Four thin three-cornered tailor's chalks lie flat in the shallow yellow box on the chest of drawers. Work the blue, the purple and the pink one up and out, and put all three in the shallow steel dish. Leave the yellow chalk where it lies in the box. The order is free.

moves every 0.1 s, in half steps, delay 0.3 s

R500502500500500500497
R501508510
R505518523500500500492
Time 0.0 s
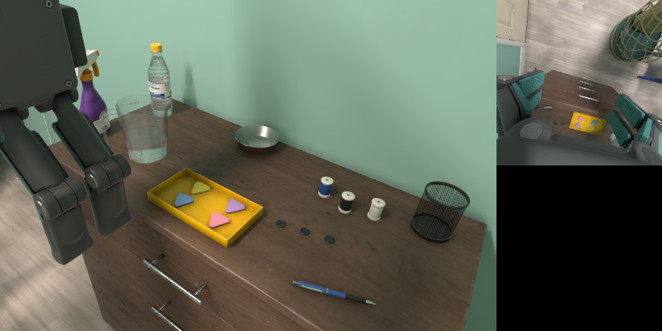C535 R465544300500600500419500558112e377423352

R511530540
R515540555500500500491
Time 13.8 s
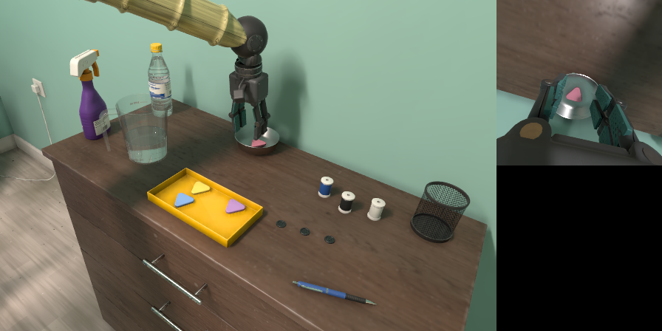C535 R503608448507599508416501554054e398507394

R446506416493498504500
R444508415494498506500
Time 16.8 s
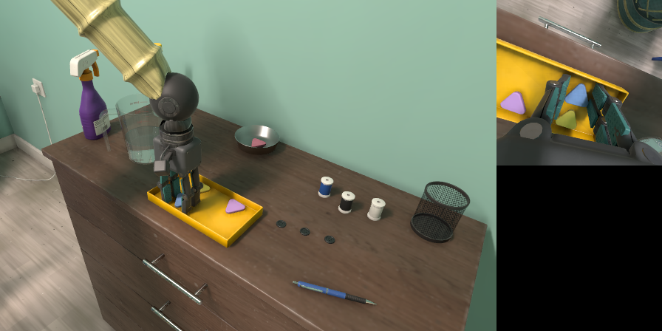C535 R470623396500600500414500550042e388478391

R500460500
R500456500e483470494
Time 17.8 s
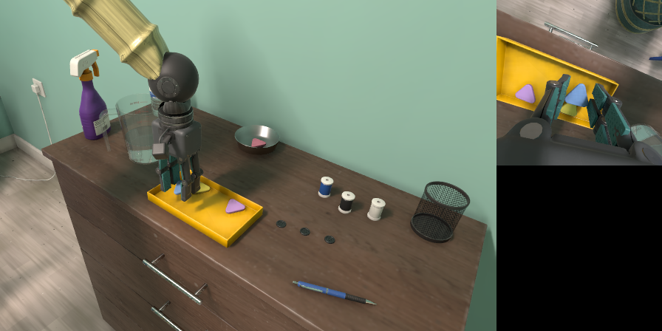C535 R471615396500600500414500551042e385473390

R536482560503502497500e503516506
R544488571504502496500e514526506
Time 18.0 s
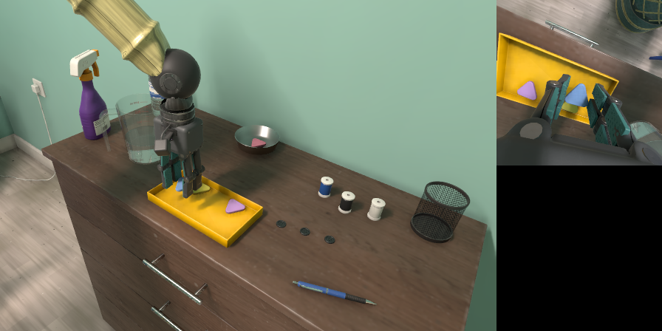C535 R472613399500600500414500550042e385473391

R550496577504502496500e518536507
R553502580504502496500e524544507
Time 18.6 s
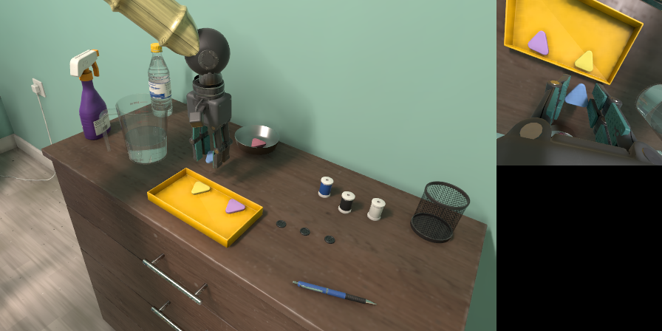C535 R488609423503600503415501552042e389485394

R553504580506502494500
R553504580506502494500
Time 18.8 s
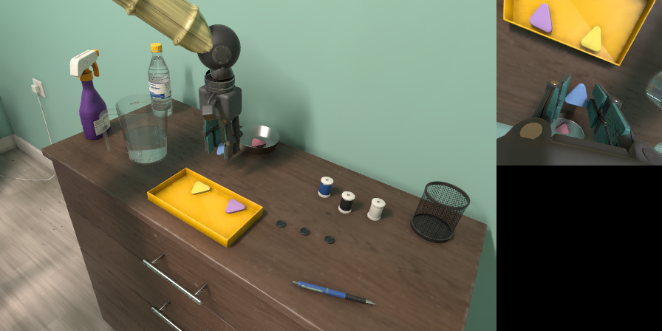C535 R492609430505600504415502553042e391488394

R551502578506502494500e551564484
R546504570
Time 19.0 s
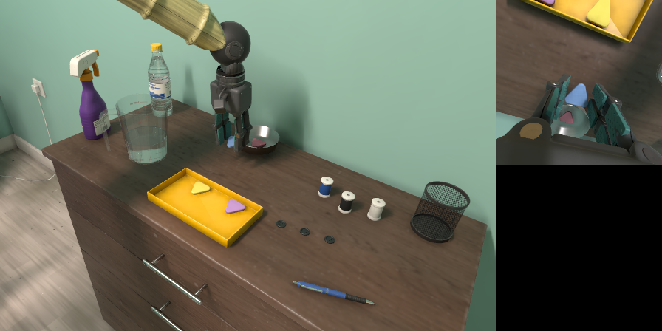C535 R497609439506600506416502554042e395495394

R539508557506502497500
R526518541506502497500
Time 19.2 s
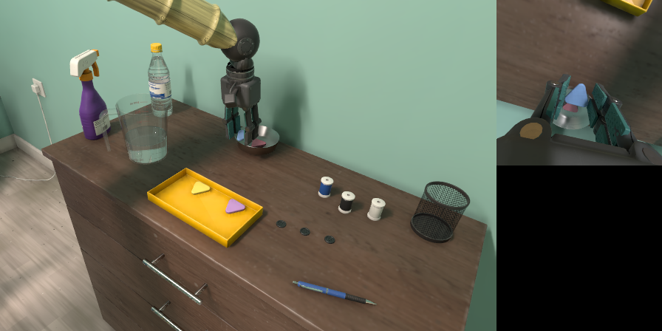C535 R503609447507600507416502555042e399503393

R515522524506500497500
R507516510
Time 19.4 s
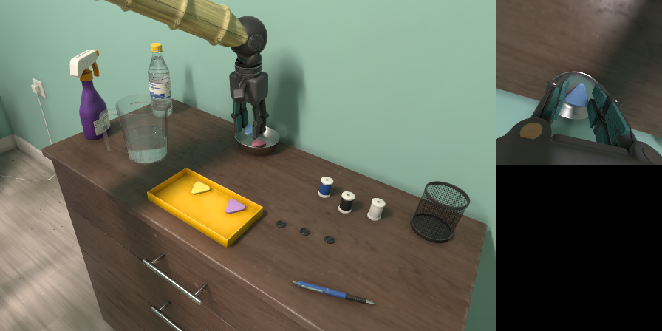C535 R508610456508599508417503555042e408514390

R500506503
hold
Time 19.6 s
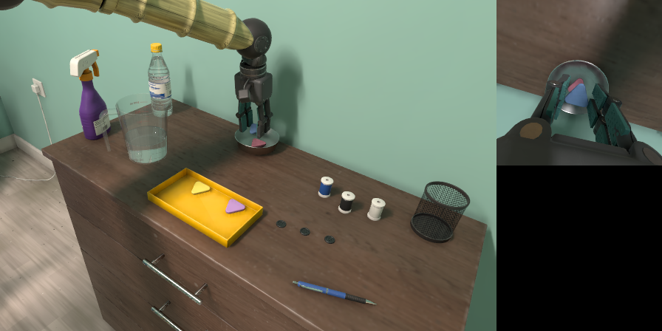C535 R510612459509599509417503555042e409517389

hold
R501516501
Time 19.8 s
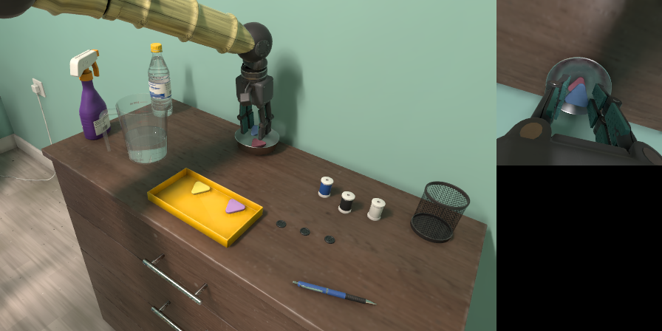C535 R510613459509599510417502555042e411520388

R501532501
R501538501
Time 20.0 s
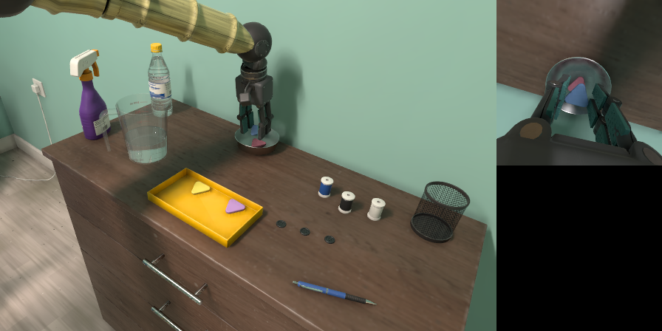C535 R510613459509599510417502555042e411520388

R503532503
R501520501
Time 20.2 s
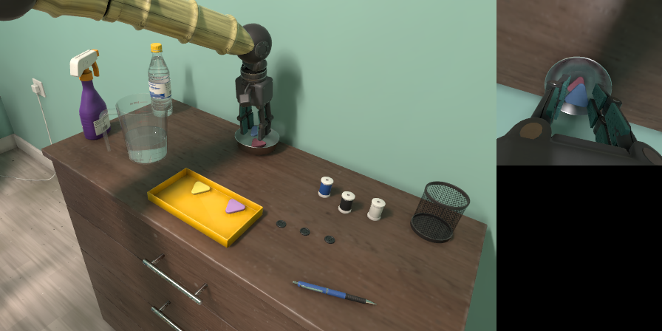C535 R510615459509599510417502555042e411521388

R500512500500500500510
R500506500500500500507
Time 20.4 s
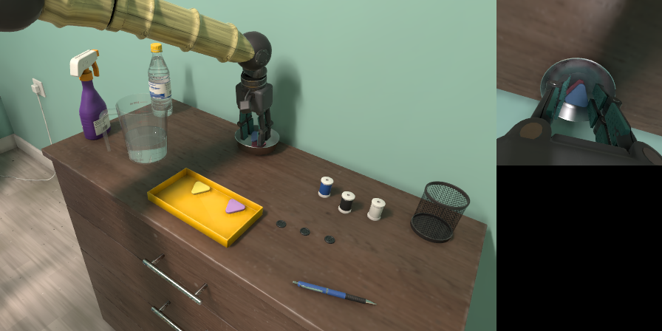C535 R511619460509599510417502555042e412524387

hold
hold
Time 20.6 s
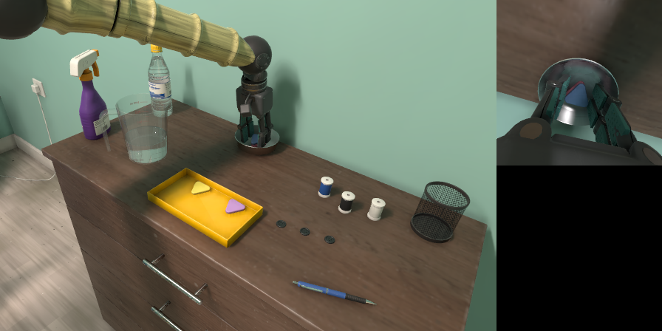C535 R511621460509599510417502555043e413527386

hold
hold
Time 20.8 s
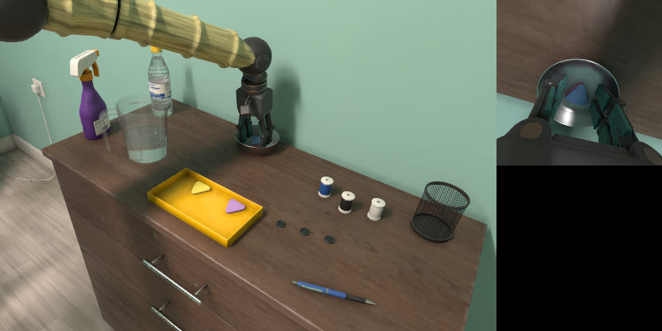C535 R511621460509599510417502555050e413528386

hold
R497484497
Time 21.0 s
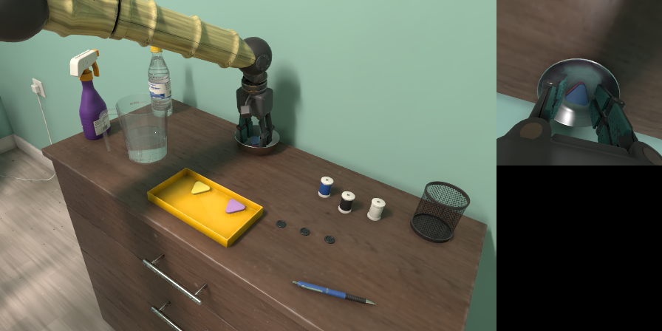C535 R511621460509599510417502555049e413528386

R494464494499502501500
R492444489
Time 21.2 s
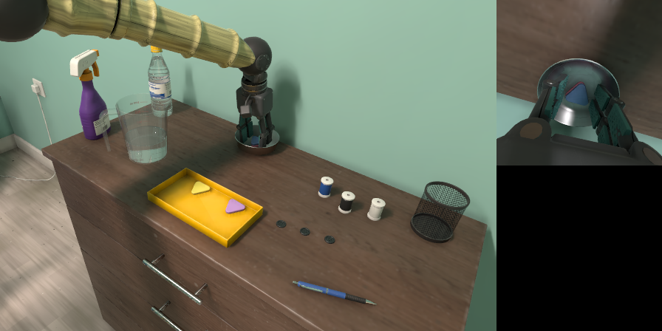C535 R511621460509599510417502555049e413528386

R489438474497502503500
R484456446496502504500e469420514
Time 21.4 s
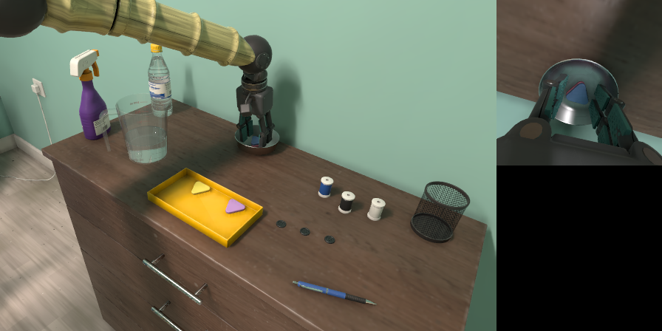C535 R511619460509599510417502555049e412526387

R481484415496502504505e467418512
R480502399496502504500e470424507
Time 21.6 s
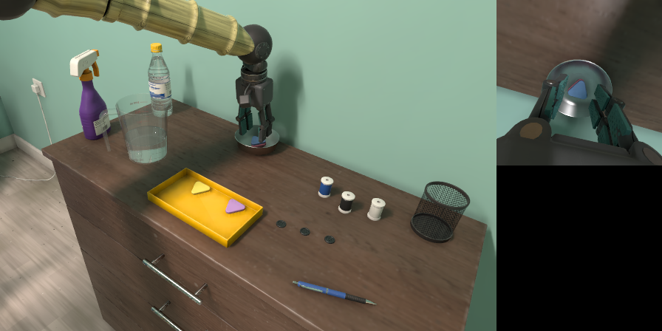C535 R510612458509599509417502556049e410521388

R480506397494502503500e480436503
R480508397493502504500
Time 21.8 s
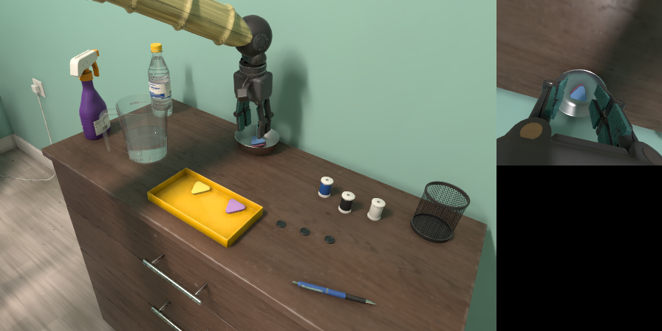C535 R508608451507599508418501557050e407512390

R480508397494502506500
R481506398494502506500
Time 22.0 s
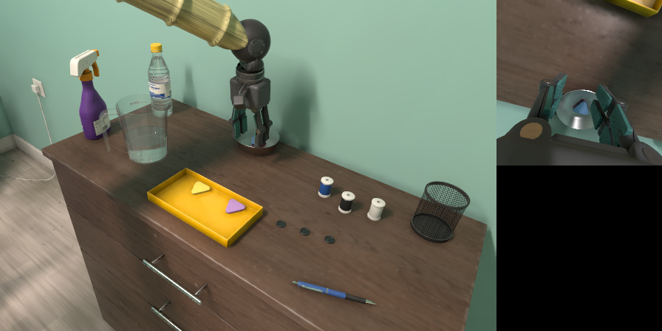C535 R506608440506600507418501557054e404503391

R483508397e499456487
R481508398496502504500e504458484
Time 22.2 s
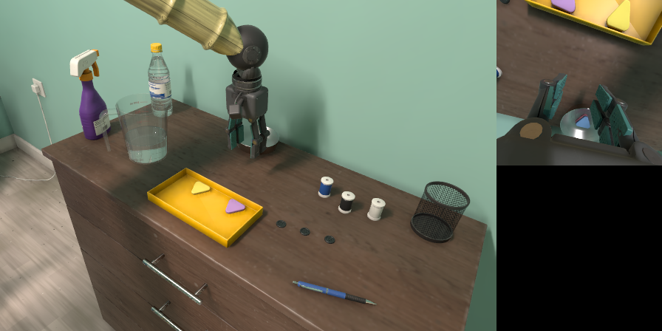C535 R504609426505600505419501558054e401494390

R480508399494502506500e507466485
R484510409e506474486
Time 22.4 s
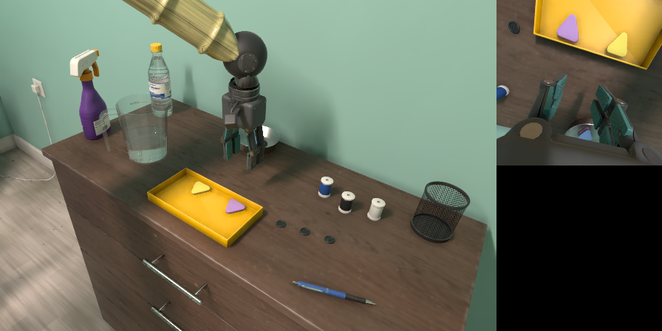C535 R502610414504600504419501558054e401489389

R487516426494502503500e510484487
R492522452e513500493
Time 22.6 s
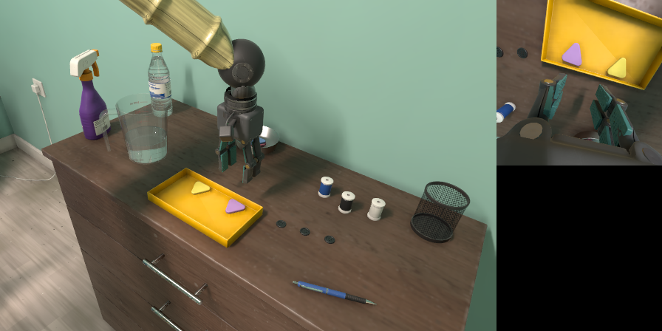C535 R501610406502600503419500559054e401487388

R496528476497500503500
R499522493
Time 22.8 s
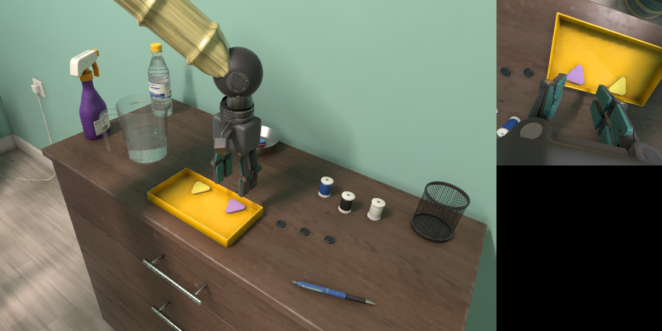C535 R499611397501600502420500559054e402483386

R500510500
hold
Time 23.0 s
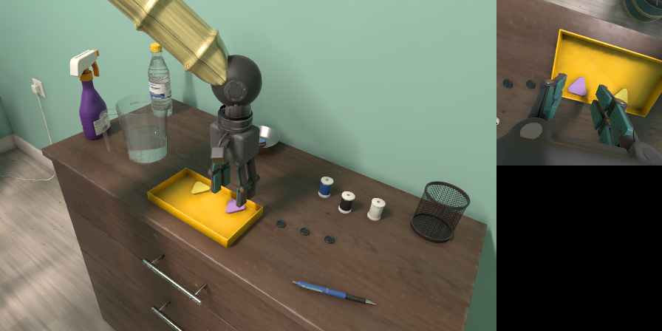C535 R498614392501600501420500560054e403482385

hold
hold
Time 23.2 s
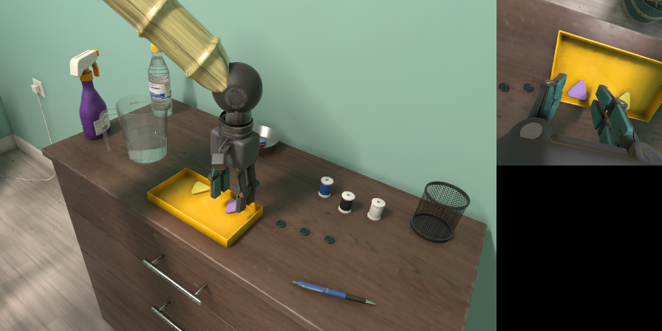C535 R498616392500600500420500560054e404484385

hold
R499516501
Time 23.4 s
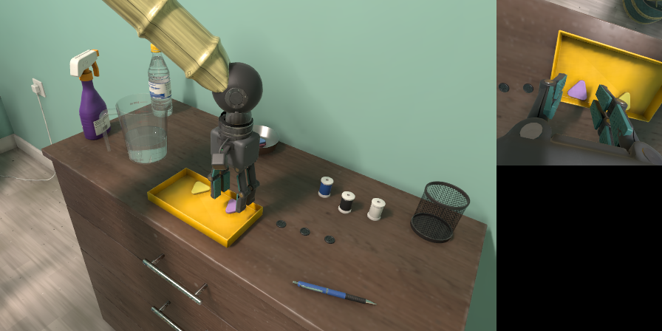C535 R498616392500600500420500560054e404484385

R499528501500502500500
R499532501
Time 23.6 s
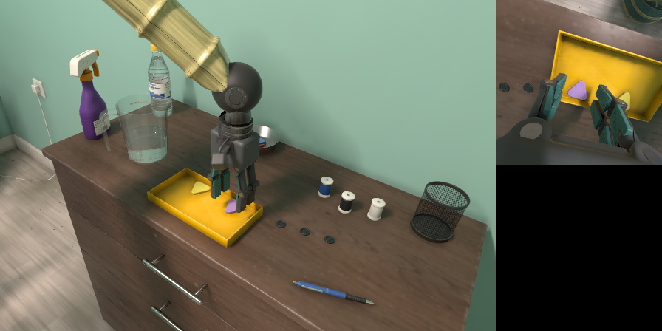C535 R498616392500600500420500560054e404484385

R499528501
R499522501
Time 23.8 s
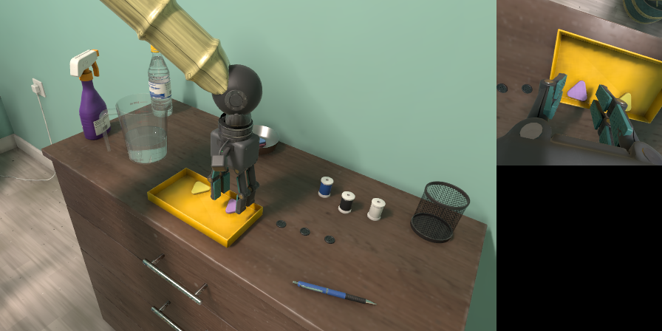C535 R498618392500600500420500560054e404485385

R500512500
R500506500
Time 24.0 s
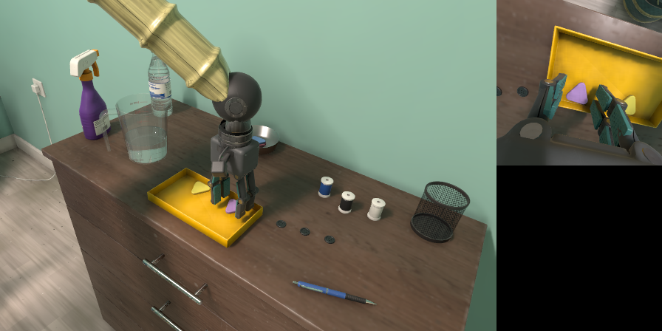C535 R498622392500600500420500560054e405489386

hold
R497502500500500500484
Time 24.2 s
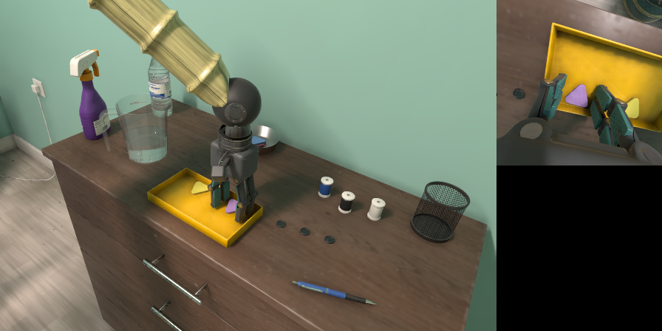C535 R498623392500600500420500560054e405489386

hold
R500500500
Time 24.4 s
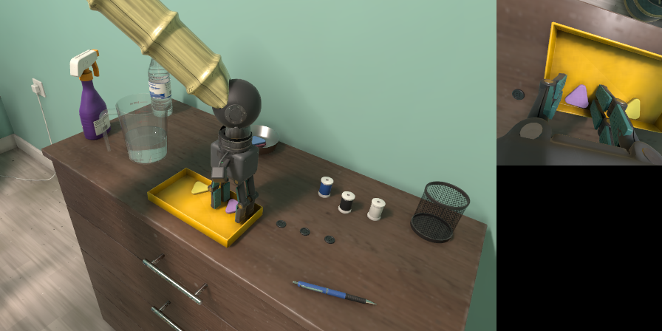C535 R498623392500600500420500560054e406490386

hold
R500500500
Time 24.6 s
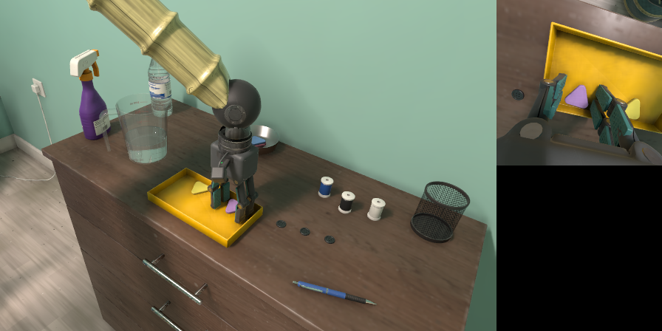C535 R498623392500600500420500560050e405490386

R500490500
R499476501
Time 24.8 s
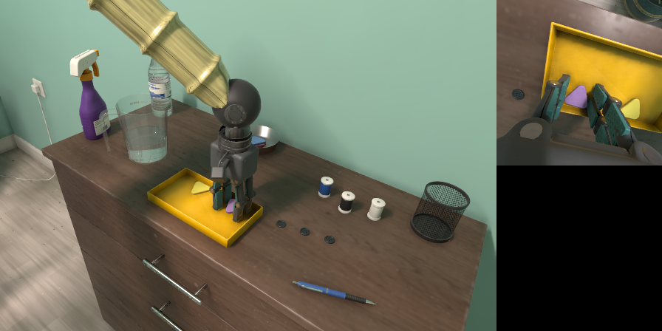C535 R498623392500600500420500560042e405490386

R497460500e490470496
R499454499e489466494
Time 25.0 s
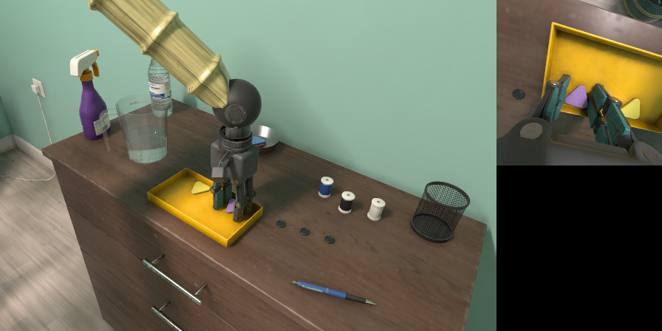C535 R498623392500600500420500560042e405490386

R499470499e492480497
Re497494500
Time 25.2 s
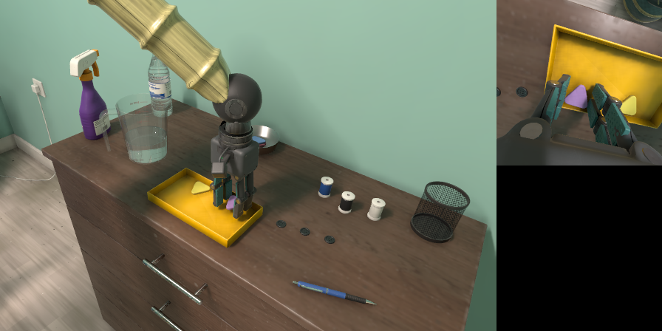C535 R498620392500600500420500560042e405488386

hold
hold
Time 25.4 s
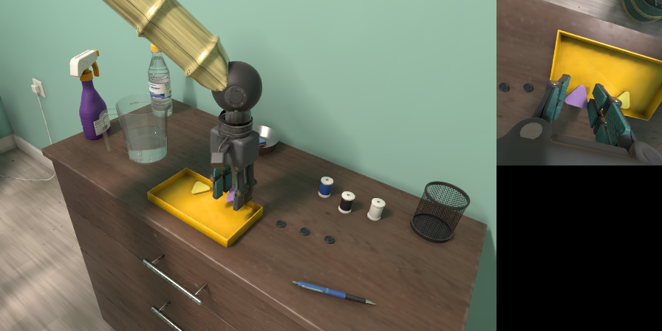C535 R498614392500600500420500560042e403484385

R504490518501500499500
R507478538
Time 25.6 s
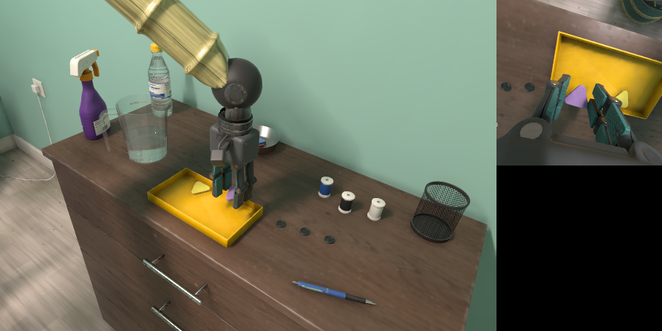C535 R498614392500600500420500560042e403484385

R509478561501498496500
R513484577503496494500e491514511
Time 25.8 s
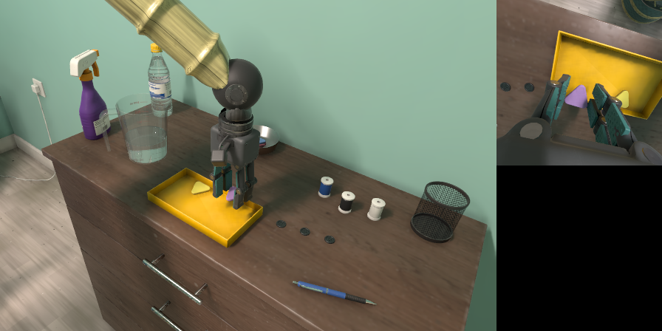C535 R498614393500600500420500560042e403484385

R516490588504498496500e496522510
R517498595506498497500e500534511
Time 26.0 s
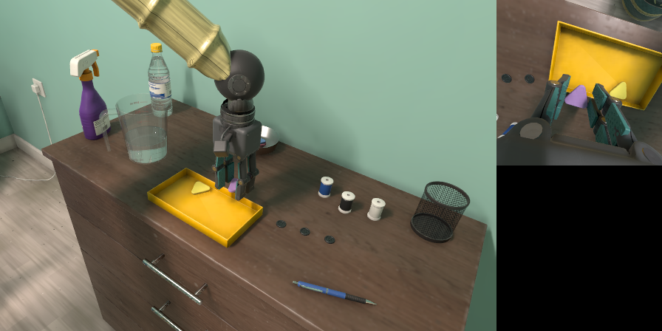C535 R500611400501600501420500560042e401485387

R517502598504498496500e501542513
R517502601506498494500e504542510
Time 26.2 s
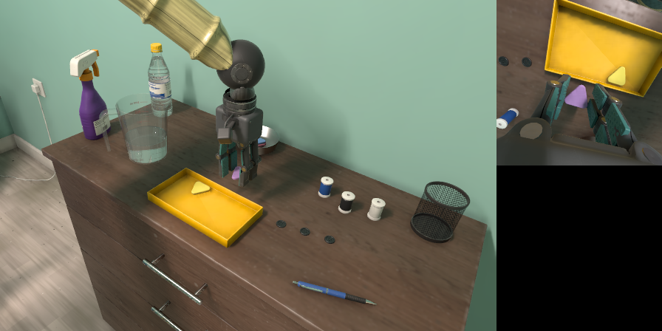C535 R501609407502600502419501559042e401486388

R517502601506498494500e511546506
R519502599506496494500
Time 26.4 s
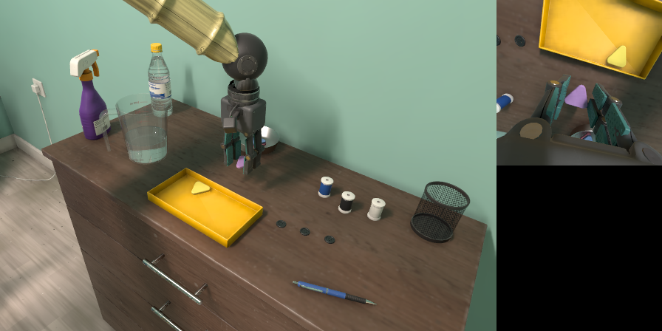C535 R503609417503600503419501559042e401490389

R520502598506496494500
R519502596507498496500
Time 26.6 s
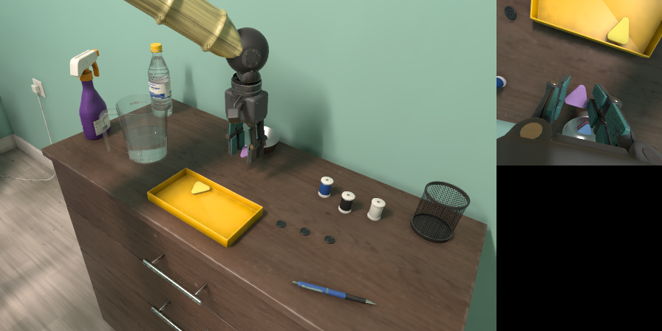C535 R505609428505600504419501558042e401495390

R516506588507498496500
R515510572
